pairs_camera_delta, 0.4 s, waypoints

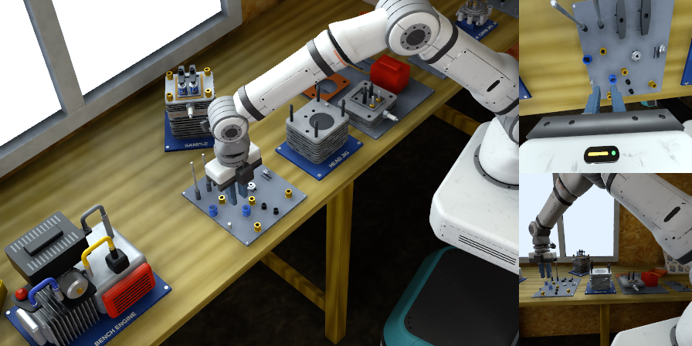R -46 47 1540, 6 67 74, 75 -52 41, 19. Base. Camera 1247, -6 -67 -74

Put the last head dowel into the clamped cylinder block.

position x=-20 y=+45 z=+11 rotation rx=-0.2 ry=-0.2 rz=+0.2 | base forward=+0 left=+0 turn_left=+0.0
